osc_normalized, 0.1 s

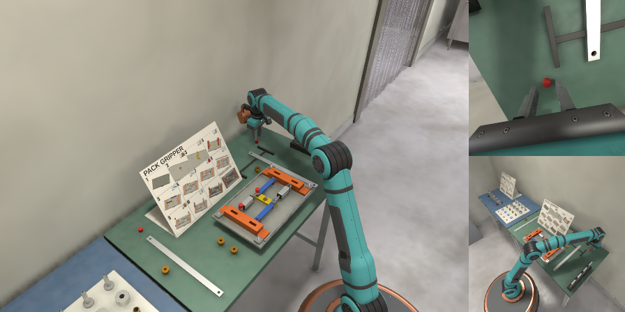R 851 -363 43, 0 0 -100, 1 100 0, 34. Base. Camera -21 850 1130, 50 -59 -63, -77 -63 -2

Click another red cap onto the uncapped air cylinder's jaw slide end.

[0.001, 0.000, -0.035, 0.000, 0.000, 0.000, 0.38, 0.000, 0.000, 0.000]
